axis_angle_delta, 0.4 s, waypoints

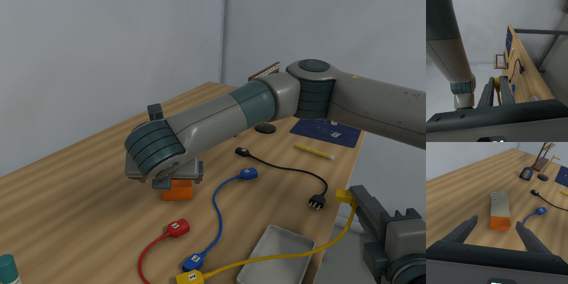R 746 -294 72, 24 -70 -67, -94 -33 0, 112. L 363 -269 134, 33 -94 -2, -18 -4 -98, 16. Camera 474 272 478, 26 -85 -45, -95 -31 4

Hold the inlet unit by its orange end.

right position: -0.7 -1.5 -0.9; rotation: 0.02 0.02 1.00 4.4; gripper: 8.8
left position: 0.0 0.0 0.0; gripper: 0.0
